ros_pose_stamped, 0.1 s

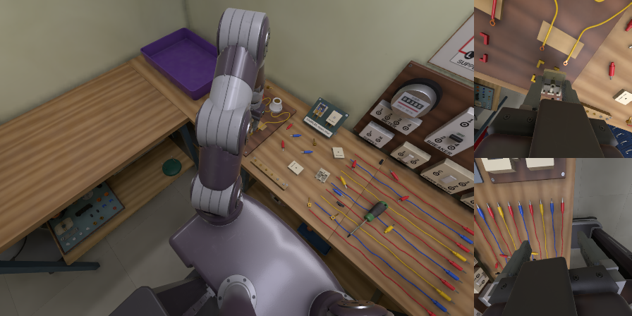R 347 -428 172, 1 0 -100, -99 -13 -1, 94. L 391 380 72, 0 0 -100, 27 -96 0, 41. Base. Camera -12 46 728, 34 34 -88, 71 -70 0
right_pose: {position: {x: 0.3473, y: -0.4281, z: 0.1722}, orientation: {x: -0.751, y: 0.660, z: -0.005, w: 0.002}}
right_gripper: {position: 0.0940}
left_pose: {position: {x: 0.3913, y: 0.3797, z: 0.0716}, orientation: {x: -0.991, y: -0.137, z: 0.000, w: 0.001}}
left_gripper: {position: 0.0410}
base: {forward: 0.0000, left: 0.0000, turn_left: 0.000}

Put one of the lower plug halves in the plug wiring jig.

right_pose: {position: {x: 0.3473, y: -0.4283, z: 0.1721}, orientation: {x: -0.751, y: 0.660, z: -0.004, w: 0.002}}
left_pose: {position: {x: 0.3751, y: 0.3975, z: 0.0586}, orientation: {x: -0.999, y: -0.038, z: 0.000, w: 0.001}}
left_gripper: {position: 0.0350}
